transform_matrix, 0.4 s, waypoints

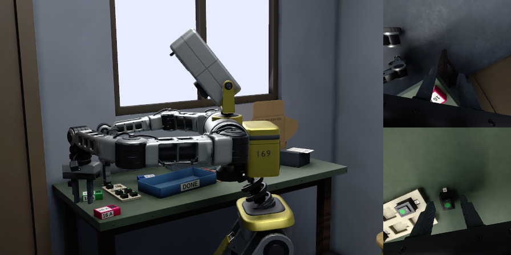R 518 -411 35, 0 0 -100, 32 -95 0, 44. L 518 88 102, 0 0 -100, 96 -26 0, 36. Base. Camera 213 1512 557, -3 -99 -16, -100 4 -3
right matrix: 0.948 0.318 -0.001 0.518 0.318 -0.948 0.000 -0.411 -0.001 0.000 -1.000 0.035; gripper: 0.044
left matrix: 0.264 0.964 0.000 0.518 0.964 -0.264 0.000 0.088 0.000 0.000 -1.000 0.102; gripper: 0.036
base: 0.000 0.000 0.000

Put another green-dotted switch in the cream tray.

right matrix: 0.948 0.319 0.000 0.518 0.319 -0.948 0.000 -0.411 0.000 0.000 -1.000 0.023
